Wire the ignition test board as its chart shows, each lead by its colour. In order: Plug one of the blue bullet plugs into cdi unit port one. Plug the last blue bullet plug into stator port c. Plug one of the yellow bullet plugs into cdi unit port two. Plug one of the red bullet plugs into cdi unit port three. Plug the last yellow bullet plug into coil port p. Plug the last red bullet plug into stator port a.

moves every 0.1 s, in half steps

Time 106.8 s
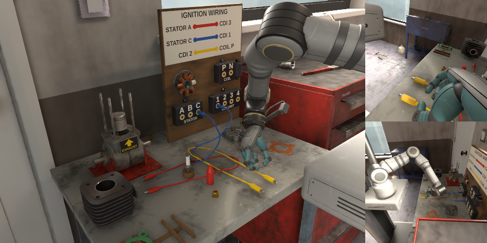C523 R546602411533584456420500440010t515524591i514556592m505536562e546515390

R507506489
R506508492502498499500
R505510493
R505514496
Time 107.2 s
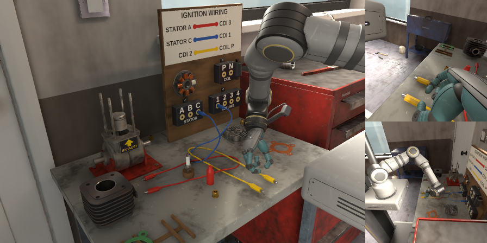C523 R547604410533584457421500439010t515524591i514556592m505536562e546515389

R503514497
R502516499
R502514499
R500516500
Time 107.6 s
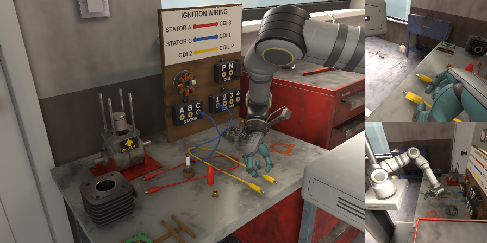C523 R547606409534584457421501439010t515524591i514556592m505536562e545517389

R501514502
R501514502
R501514502
R501516502
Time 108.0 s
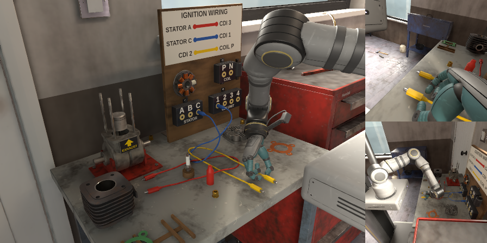C523 R547608409534584457421501439010t515524591i514556592m505536562e545518390

R501516502
R501498502
Rt499500500
hold
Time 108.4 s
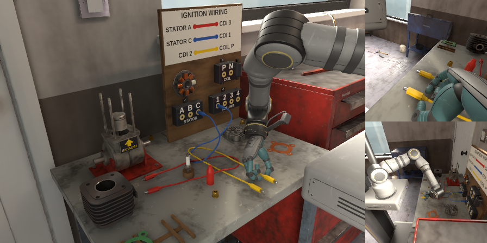C523 R547609409534584457421501439009t515524590i515555591m505536562e545519390

hold
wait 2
Rt500504500i500496500
Ri500495500
Rt500504500
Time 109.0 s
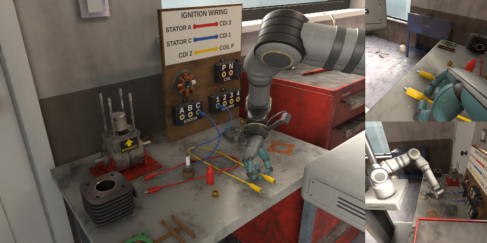C523 R547609409534584457421501439005t514527590i515552592m505536562e545518390

Ri501495500
Ri501495500
Rt500501500i501495500
Rt500502500i500495500
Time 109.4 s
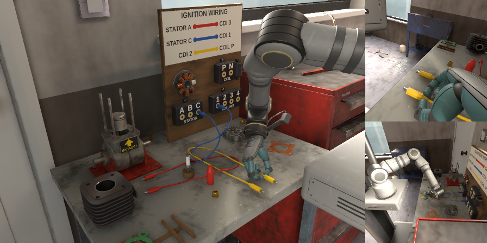C523 R547609409534584457421501439001t514528590i516547592m505536562e545518390

Rt500501500i500495499
Rt500502499i500497498
Rt501506496i502494495m500500497
R501496502t501507496
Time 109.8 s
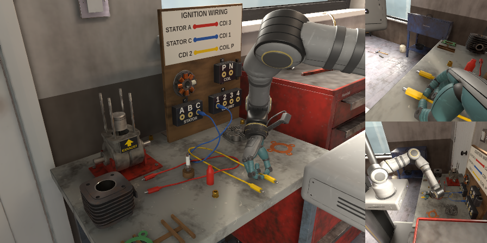C523 R547609409534584457421501439000t514528590i516546591m505536561e545518390

R501490502t501509496i501492496
R500480500m500500497
R500466500
R500456500i501493497m500500497
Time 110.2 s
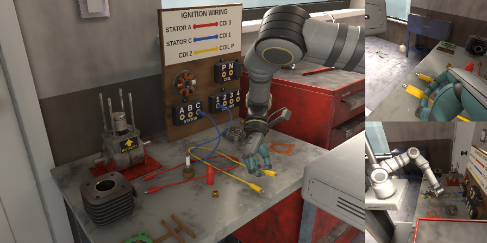C523 R547605409534584457421501439000t515530590i516544591m505536557e545517389

R501444502i501494497m500500497
R503446500
R501460502
Rm500501498
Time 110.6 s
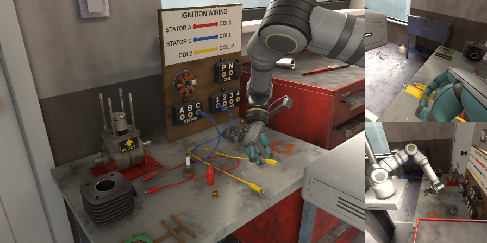C523 R547598409534584457421501439000t515530590i516544591m505536555e547511387

hold
hold
hold
R501478504t501508497i501492496
R499456511501504502500t501510495i502491494
